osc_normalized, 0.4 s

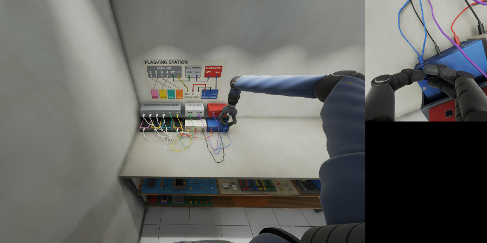R 846 -492 86, 0 0 -100, 64 77 0, 0, tips 0 -14 158, 15 3 159, -15 13 160. Base. Camera 142 -21 765, 75 -11 -65, -15 -99 0

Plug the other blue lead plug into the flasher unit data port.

[-0.003, 0.005, -0.035, 0.001, 0.001, -0.007, 0.99, 0.000, -0.010, 0.004, 0.000, 0.012, 0.003, 0.000, 0.007, 0.003, 0.000, 0.000, 0.000]
